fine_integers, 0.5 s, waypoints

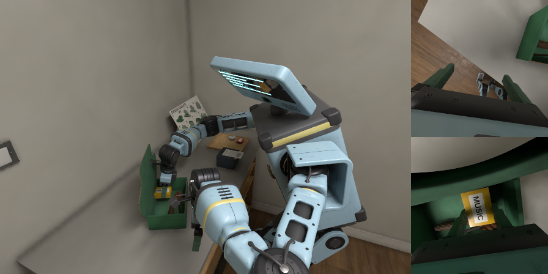R 585 -17 60, 20 1 -98, 11 -99 1, 54. L 392 290 157, 16 2 -99, 10 -99 0, 110. Base. Camera 304 798 754, 9 -89 -44, -100 -9 -2
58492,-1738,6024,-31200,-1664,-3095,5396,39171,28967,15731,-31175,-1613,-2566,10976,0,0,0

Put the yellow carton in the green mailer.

58416,-1757,2285,-31167,-1837,-3181,6897,39163,28981,15783,-31150,-1601,-2619,10976,-14,7,0
